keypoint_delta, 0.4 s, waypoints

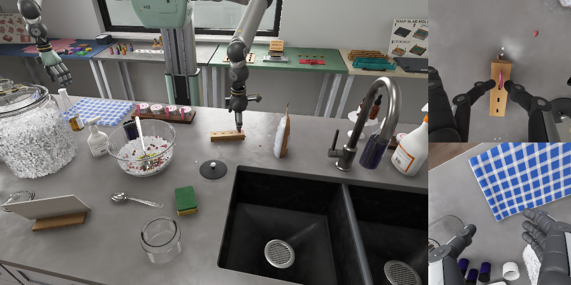R -769 501 1157, 0 100 0, 87 0 -49, 78, tips 0 -49 145, 23 46 147, 0 46 147, -23 47 147. L 86 616 910, 2 100 1, 7 1 -100, 13, tips 0 17 145, 23 -100 132, 0 -14 147, -23 -101 130. Base. Camera 1597, -2 62 79, 100 3 0

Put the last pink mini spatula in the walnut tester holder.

R500500500497500501505499498t500500500i500500500m500500500r500500500 L500500500500500513502500488t500492500i500497497m500509500r500499499 B500501500
